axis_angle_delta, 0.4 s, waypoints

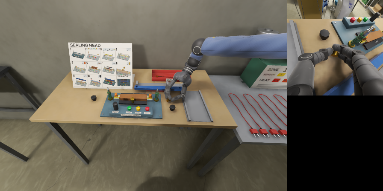R 675 -216 28, -50 57 -65, 55 79 27, 6, tips 0 -18 175, 15 1 174, -15 20 178. Base. Head -4 43. Camera 139 -12 571, 72 -5 -69, -7 -100 0

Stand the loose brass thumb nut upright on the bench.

position: 0.0 0.0 0.7; gripper: 0.0; thumb: 0.0 1.1 -0.4; index: 0.0 -0.3 -0.1; middle: 0.0 -1.5 -0.5
